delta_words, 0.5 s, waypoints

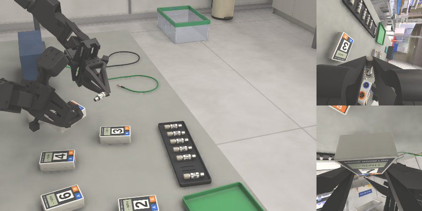R -183 454 742, 46 57 68, -78 -11 61, 44. L -119 442 810, 55 48 -68, 28 -88 -39, 10. Camera 561, 1 51 86, 100 -2 0

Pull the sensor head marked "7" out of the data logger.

R left 4 near 4 close 5 L right 6 up 2 away 8 tipaway 0 close 9
